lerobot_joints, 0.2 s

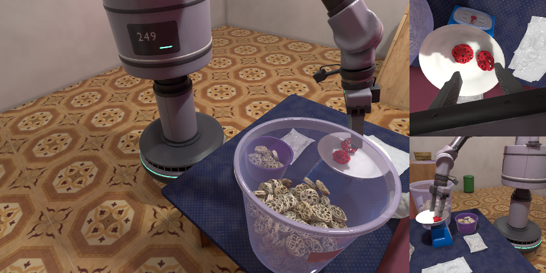R joints -55 90 47 -10 32 158, 404 537 211, 16 21 -96, -93 35 -8, 63. Torso joints 60. Camera 899 174 654, -76 -5 -65, -1 100 -7
{"j1.pos": -55.4, "j2.pos": 90.5, "j3.pos": 46.5, "j4.pos": -9.9, "j5.pos": 32.0, "j6.pos": 158.4, "grip.pos": 57, "t1.pos": 59.7}

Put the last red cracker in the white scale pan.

{"j1.pos": -55.8, "j2.pos": 83.1, "j3.pos": 56.5, "j4.pos": -9.6, "j5.pos": 29.3, "j6.pos": 159.8, "grip.pos": 73, "t1.pos": 59.7}
